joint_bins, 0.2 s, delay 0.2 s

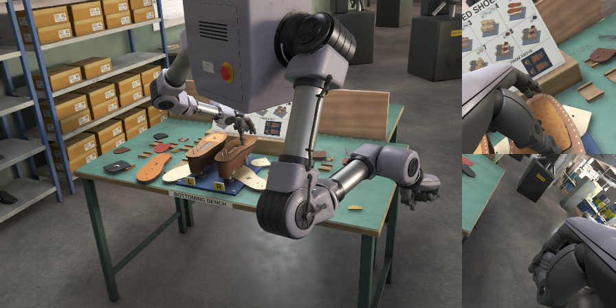R joints -38 15 135 10 -50 0, 308 -289 221, 16 0 -99, 97 19 16, 0, tips 21 45 81, 20 47 125, 5 43 75, -11 40 66, -27 37 60. L joints -23 47 85 22 -21 48, 386 593 140, 19 -9 -98, -87 -48 -12, 85, tips 15 0 126, 25 -99 126, 5 -100 125, -11 -40 66, -27 -38 59. Torso joints 663. Base. Camera -599 -882 837, 48 78 -40, 84 -54 -7

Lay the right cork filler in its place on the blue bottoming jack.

129 127 128 128 127 127 0 128 128 128 128 128 128 128 128 128 128 128 128 128 128 128 128 129 129 128 128 129 255 128 130 127 128 128 128 128 128 128 128 128 128 128 128 128 128 128 128 128
